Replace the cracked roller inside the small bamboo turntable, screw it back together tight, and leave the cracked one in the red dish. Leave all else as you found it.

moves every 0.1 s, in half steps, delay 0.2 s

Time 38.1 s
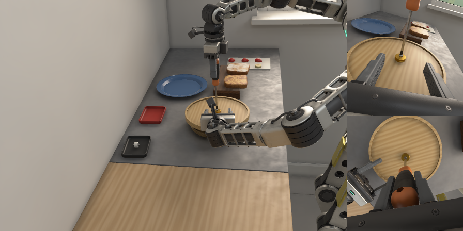C531 R526660581500600500522500598033e588602618 L527688565511518598599500489069e571649468

R500504500500382498500
R502504500500382500500
R502504500500382500500e500502502
R502504500500382500500
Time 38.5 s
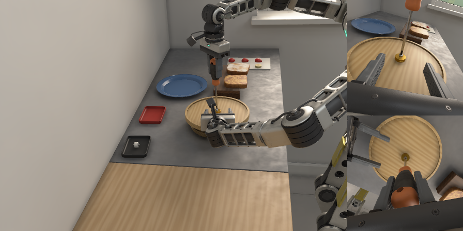C531 R526660580500600499438501579033e588604618 L527688565511518598599500489069e571649468

R502504500502382500500
R502504502502382500500
R502504502500382500500
R503504504500380500500
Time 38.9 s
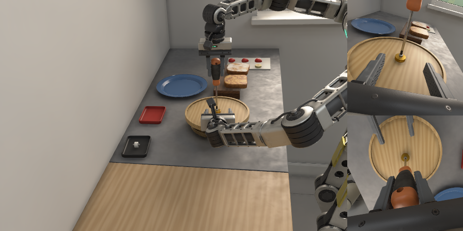C531 R527660580500600500400500502033e587605619 L527688565511518598599500489069e571649468

R503504504500380500500
R501504504500382500500
R501504504500382500500
R501504504500382500500
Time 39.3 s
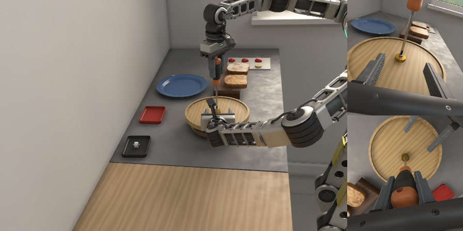C531 R528660580500600500436500423033e587606621 L527688565511518598599500489069e571649468

R501504504500390500500
R500504502500432500500
R500504500500474500500
hold
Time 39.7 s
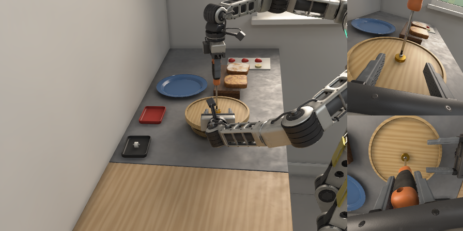C531 R528660581500600499512499401033e587608622 L527688565511518598599500489069e571649468

hold
R500496500
R500488500500508500500
R500488500500550500500
R500494498500594500500e501484492
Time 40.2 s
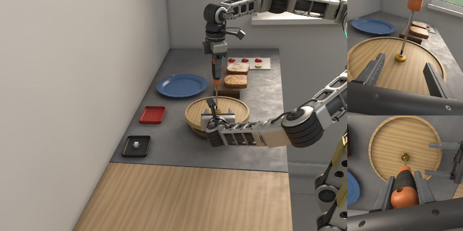C531 R528660581500600500517500401033e587608622 L527688565511518598599500489069e571649468

R497498496500614500500
R497498496500616500500
R500500498500616500500
R498500500500618500500
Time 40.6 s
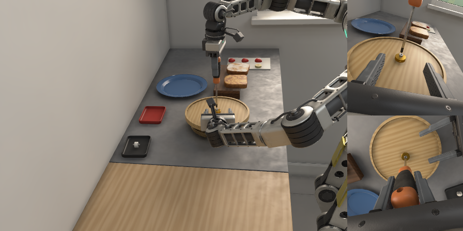C531 R528658580500600500459500409033e587606621 L527688565511518598599499489069e571649468

R498500498500618500500
R498500498500616500500
R498500500500616500500
R498498500500618500500
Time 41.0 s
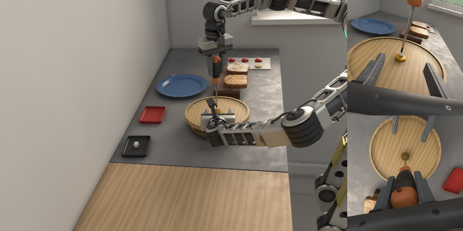C531 R527658580500600500403500474033e588605619 L527688565511518598599500489069e571649468

R496498503500618500500
R496500503500618500500
R498500502500616500500
R500500502500616500500e501486494
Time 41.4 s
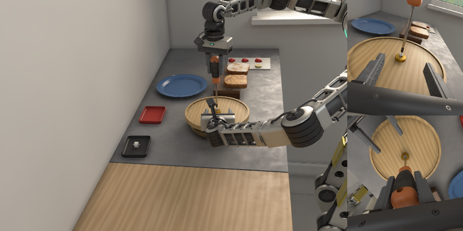C531 R527658580500600500419500559033e588604619 L527688565511518598599500489069e571649468

R500500502500618500500
R500498502500618500500
R500500502500616500500
R501500504500616500500
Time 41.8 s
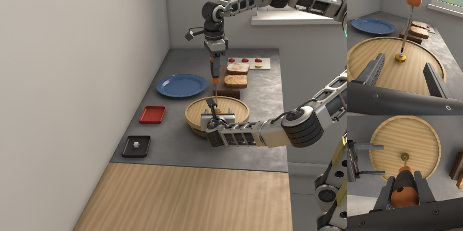C531 R526658581500600500494500600033e588601618 L527688565511518598599500489069e571649468

R502500502500618498500
R502498502500618498500
R502500502502618500500
R502504502502608500500e507484493
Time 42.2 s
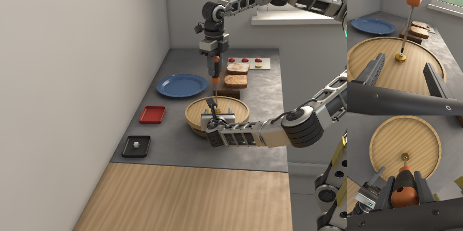C531 R527658581500600499574500567033e589600617 L527688565511518598599499489069e571649468

R502510500500568500500
R502512500500516500500
R500508500500454500500
R498504500500406500500
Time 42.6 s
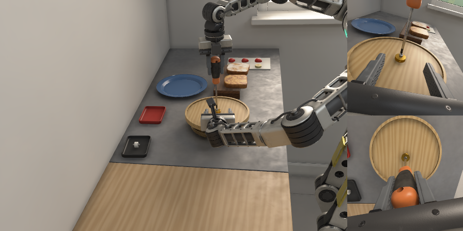C531 R527659581500600500600500501033e590597616 L527688565511518598599500489069e571648468

R498504500500386500500
R498504498500382500500
R498504498500380500500
R498504498500380498500
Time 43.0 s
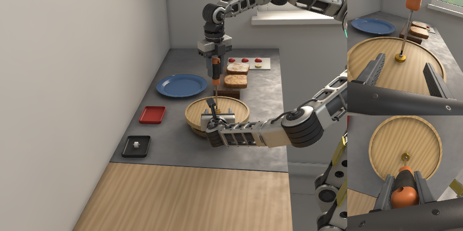C531 R527660581500600500584500554033e589599617 L527688565511518598599500489069e571648468

R500504498500380498500
R500504498500380500500
R502504500500380500500
R502504500500380500500
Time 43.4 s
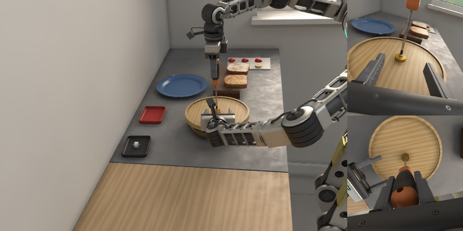C531 R526660580500600500512500599033e588602618 L527688565511518598599499489069e571649468

R502504500500382500500
R502504500500382500500
R502504500500380500500e498502500
R502504500500380500500
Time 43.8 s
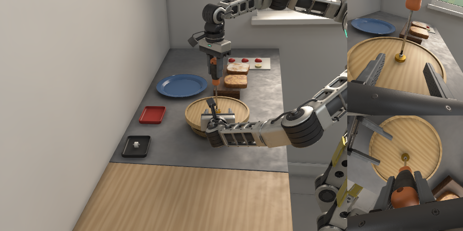C531 R527660580500600499430500572033e588604619 L527688565511518598599500489069e571649468

R502504502502380500500
R502504502500380500500
R503504504500380500500
R503504504500380500500
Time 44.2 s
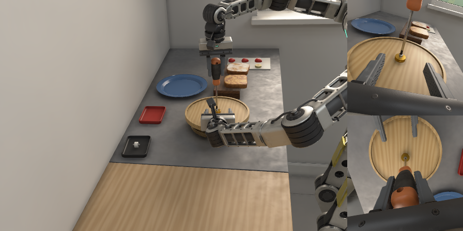C531 R527660580500600500400500491033e587605619 L527688565511518598599500489069e571648468

R501504504500382500500
R501504504500382500500
R501504504500380500500
R500504502500388500500
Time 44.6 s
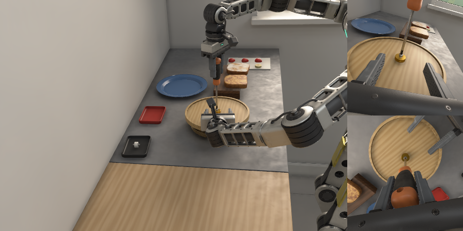C531 R528660580500600499444500417033e587607621 L527688565511518598599500489069e571648468

R500504502500430500500
R500504500500474500500
hold
hold
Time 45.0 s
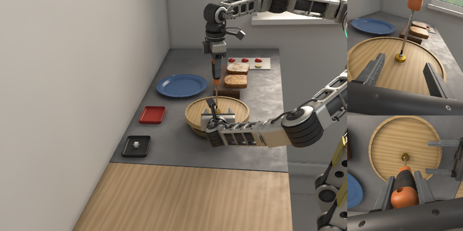C531 R528660581500600500514500401033e587608622 L527688565511518598599500489069e571648468

R500496500
R500488500500506500500
R500488500500548500500
R500494498500592500500
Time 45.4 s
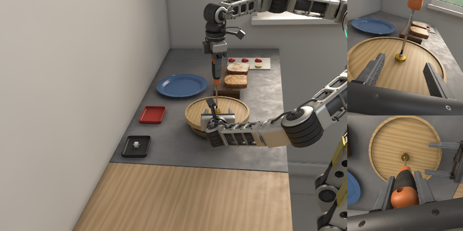C531 R528659581500600500515500401033e587608622 L527688565511518598599499489069e571649468

R498500498500612500500e501488492
R498500498500618500500
R498498498500618500500
R498500498500616500500
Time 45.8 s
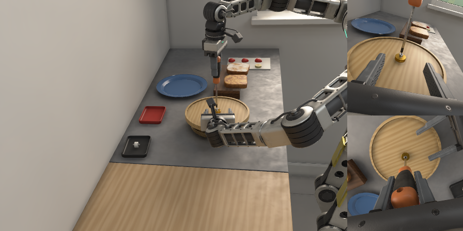C531 R527658580500600500450500414033e587606621 L527688565511518598599499489069e571649468

R498500498500616500500
R498498498500618500500
R498498500500618500500
R498500500500616500500
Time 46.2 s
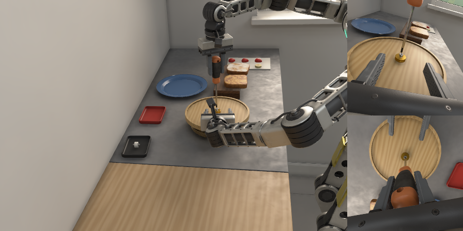C531 R527658580500600500401500485033e587605620 L527688565511518598599499489069e571649468

R498500500500616500500
R498500502500618500500
R498500502500618500500e501488494
R498500502500618500500
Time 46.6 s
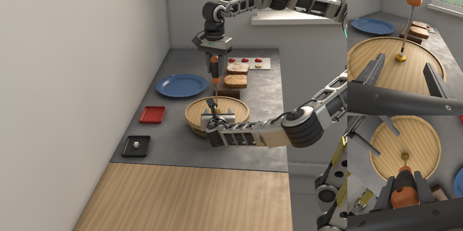C531 R527658580500600500426500567033e588604619 L527688565511518598599500489069e571649468

R498498502500616500500
R501500504500616500500
R501500504500618500500
R501498504500618500500
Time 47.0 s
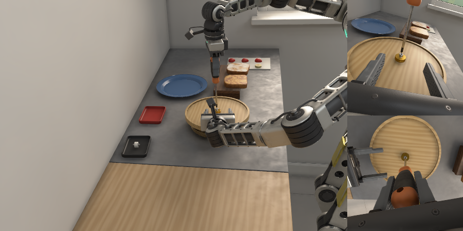C531 R526658581500600500505500600033e588602618 L527688565511518598599500489069e571649468

R502498502500618498500
R502500502500616498500e505486491
R502502500500616500500
R504504499502610500500
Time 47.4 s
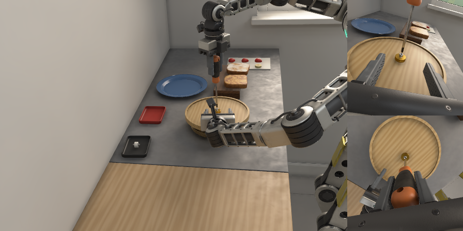C531 R527658581500600499581500559033e589600618 L527688565511518598599499489069e571649468

R502508500500568500500
R500510500500516500500
R500508500500454500500
R498504500500406500500
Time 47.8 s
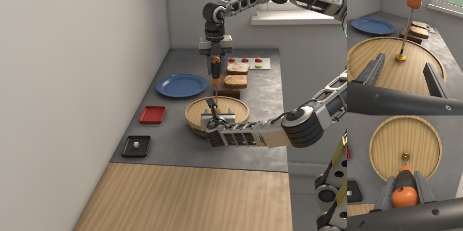C531 R527659581500600500600500500033e590597616 L527688565511518598599499489069e571649468

R498504500500386500500
R498504498500382500500
R498504498500382500500
R498504498500382500500
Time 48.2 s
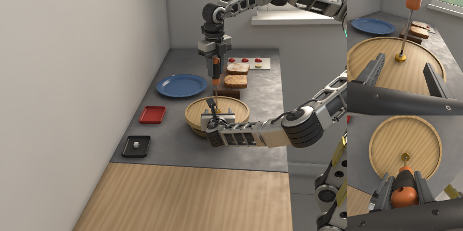C531 R527660581500600500578500563033e589599617 L527688565511518598599500489069e571649468

R500504498500380500500
R500504498500380500500
R500504498500382500500
R502504500500382500500e496506503
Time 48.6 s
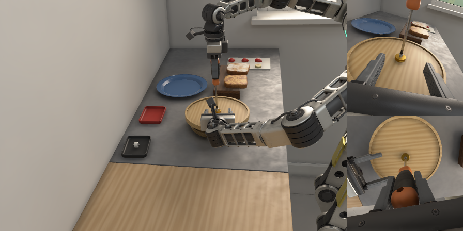C531 R526660580500600500500500600033e588602618 L527688565511518598599500489069e571649468

R502504500500382500500
R502504500500382500500
R502504500500380500500
R502504500500380500500
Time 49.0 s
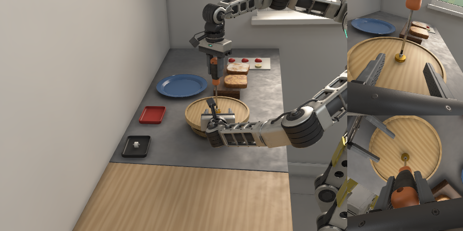C531 R527660580500600500423500564033e588604619 L527688565511518598599500489069e571649468

R502504502502382500500
R502504502502382500500
R502504502500380500500
R503504504500380500500
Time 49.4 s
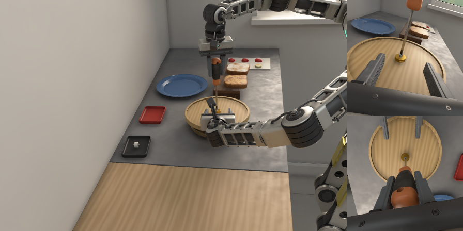C531 R527660580500600500402500480033e587606620 L527688565511518598599500489069e571649468

R501504504500382500500e499502504
R501504504500382500500
R501504504500382500500
R501504504500390500500
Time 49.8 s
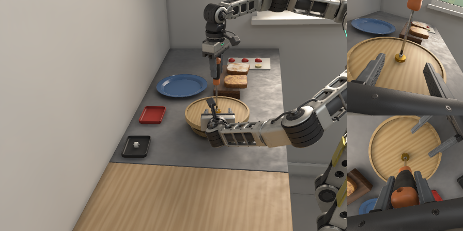C531 R528660580500600499454499411033e587607621 L527688565511518598599500489069e571648468

R500504502502430500500
R500504500502474500500
hold
hold
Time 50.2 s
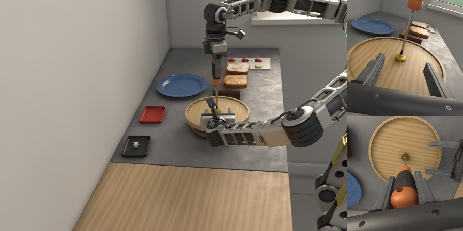C531 R528660581500600500516500401033e587608622 L527688565511518598599500489069e571648468

R500488502
R501474506496502501500
R503470532475512506500
R507476562451526511500
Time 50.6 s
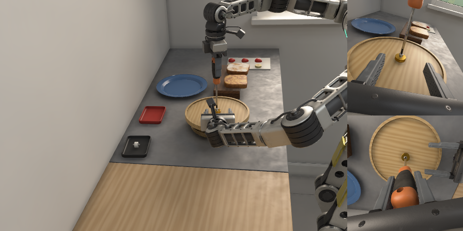C531 R528658581500600500516500401033e587607622 L527688565511518598599499489069e571649468

R508492580437536510500
R508508580434540506500
R505522570435544500500e575566622
R504532564435546496500
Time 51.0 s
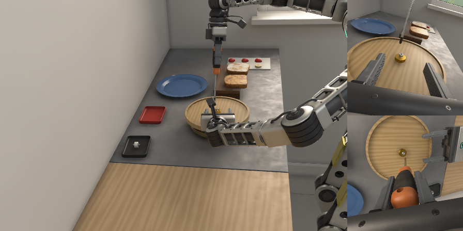C531 R529655594489593464497464407033e594610647 L527688565511518598599500489069e571648468

R504538556436546492500
R505544548439544487500
R507548535441546485500
R512548526441546483500 L501500504496502503497
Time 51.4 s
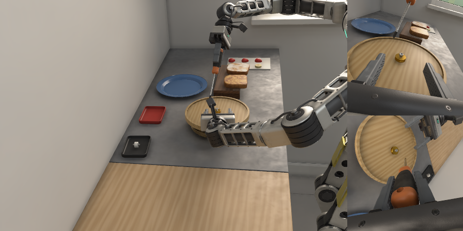C531 R530662607473567431467426441033e611626669 L527688565511518598599499489069e571649468

R515548518440546481500 L501496520469506509500
R516548512442548478500 L501490534442508515494
R518544501444548476500 L500484538430510521500
R521540493444548476500e535532505 L499484535426512519495e452360572
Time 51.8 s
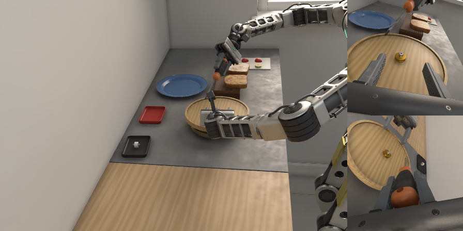C531 R533673613453537420444417494033e626642676 L527687568513533593599502486060e569645469

R520538485444548476500e560562493 L497482531426514517500e461358603
R519536479446552476500 L494484527426514517500
R520530469444554476500 L495496523425516513500
R519524463446552476500 L497508519431516511500e498458636
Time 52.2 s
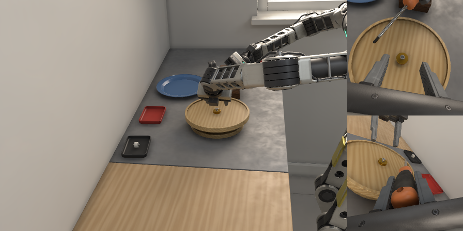C531 R537682610430516431439437548033e639654677 L527684575512579561596506473055e560617484

R515520455450552475500 L498508512458510506500e500492583
R513516452452554477500 L501504504486504502500
R507518450454554479500
R502524457461550482500
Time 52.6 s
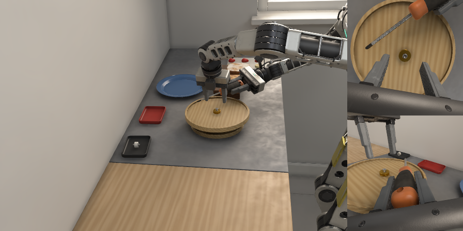C531 R541686602409508460459475588033e652677663 L526685579510597524593500463055e559605510

R500522476478530489500
R500518490
R500516498
R500514498
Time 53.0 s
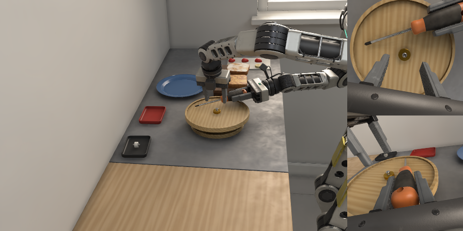C531 R541691595402512486486500599033e660695634 L526685579510597524593500463055e559605510

R502508498
hold
R500502500
hold
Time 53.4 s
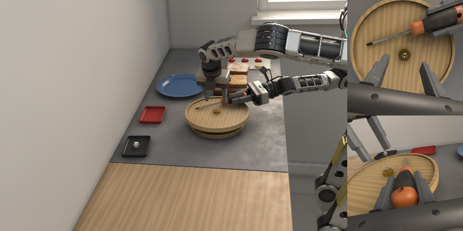C531 R542693594402511485485500599033e661695632 L527685579510597524593500463055e559605510

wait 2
R500502500500500498521 L501534508500500500490
L504564516
L506560515
R502490500500500500500 L504538512
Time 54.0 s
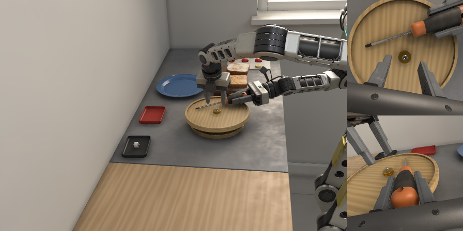C531 R542693594402511485485500599047e661695632 L527690580510597524593500463045e558607511

R518452501 L503520506
R533420505e503488536 L502508502500500500460
R525442504e504492524 L500498500500500500460
R508480501e501498508 L500498498500500500490
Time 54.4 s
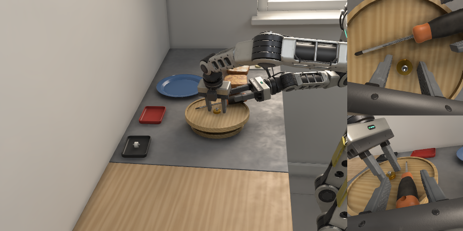C531 R544687595402511485485500599054e661694634 L528697582510597524593500463032e558613514

R500498500 L498500498500500500490
L500500500500500500490
hold
hold
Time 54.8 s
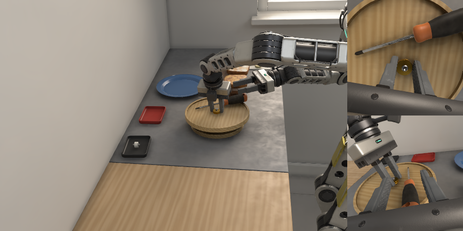C531 R546682595402512485485500599054e661693637 L527697582510597524593500463026e558613514

hold
L500488500
L500478500
L500482500
hold
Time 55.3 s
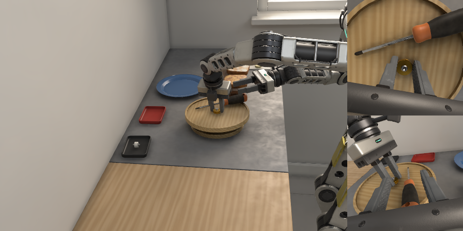C531 R546682595402512485485500599054e661693637 L528696582510597524593500463026e558612514

hold
L488488488
L476478473
L468484464
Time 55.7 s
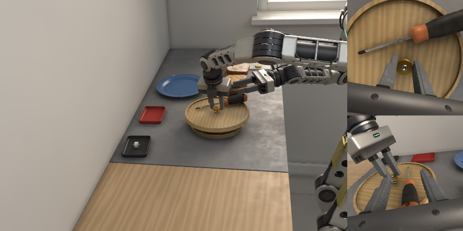C531 R546682595402512485485500599054e661693637 L528694582510597524593500463026e558611513

L468502464
L475518469
L483526478
L490526489
